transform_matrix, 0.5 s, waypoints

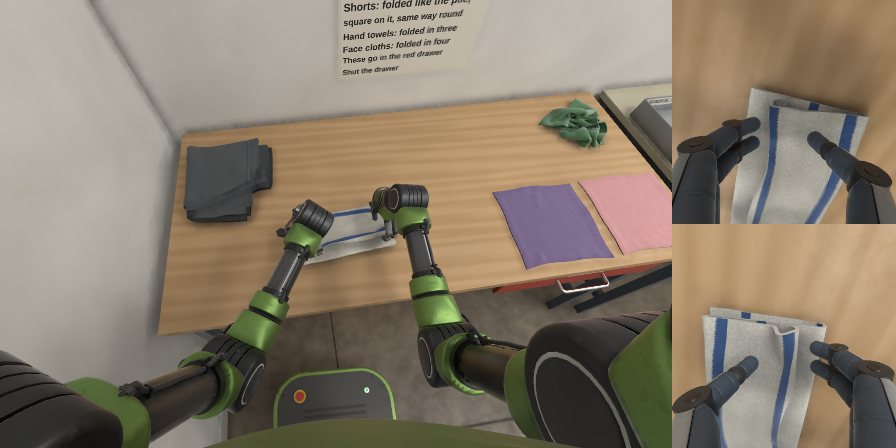R 569 -186 854, -3 0 -100, -93 -37 3, 56, tips 0 -37 145, 12 36 147, -12 36 147. L 533 34 850, -4 0 -100, 95 31 -4, 51, tips 0 34 146, 12 -34 147, -12 -34 147. Base. Head -5 60. Camera 101 -7 1705, 50 -4 -87, -9 -100 0
right matrix: 0.368 -0.929 -0.031 0.569 -0.930 -0.368 -0.002 -0.186 -0.010 0.030 -1.000 0.854; gripper: 0.056; thumb: 0.000 -0.037 0.145; index: 0.012 0.036 0.147; middle: -0.012 0.036 0.147
left matrix: -0.307 0.951 -0.039 0.533 0.952 0.307 -0.004 0.034 0.009 -0.038 -0.999 0.850; gripper: 0.051; thumb: 0.000 0.034 0.146; index: 0.012 -0.034 0.147; middle: -0.012 -0.034 0.147
base: 0.000 0.000 0.000
head: -0.086 1.047

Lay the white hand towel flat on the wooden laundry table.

right matrix: 0.258 -0.966 0.000 0.565 -0.966 -0.258 -0.002 -0.179 0.002 0.001 -1.000 0.854; thumb: 0.000 -0.038 0.145; index: 0.012 0.035 0.147; middle: -0.012 0.035 0.147
left matrix: -0.156 0.988 -0.004 0.525 0.988 0.156 -0.002 0.031 -0.001 -0.004 -1.000 0.846; gripper: 0.048; index: 0.012 -0.033 0.147; middle: -0.012 -0.032 0.147
base: 0.000 0.001 0.000
head: -0.084 1.047
